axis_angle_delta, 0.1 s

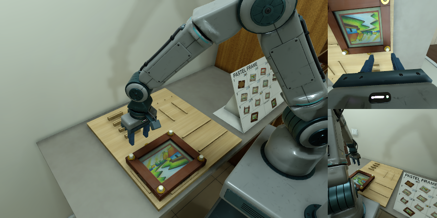R 480 268 174, 8 0 -100, 12 99 1, 50. Base. Camera 88 612 731, 49 -60 -63, -75 -66 4

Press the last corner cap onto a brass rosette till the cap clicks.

position: -1.6 -1.2 4.2; rotation: -0.72 0.69 -0.09 0.2
base: 0.0 0.0 0.0
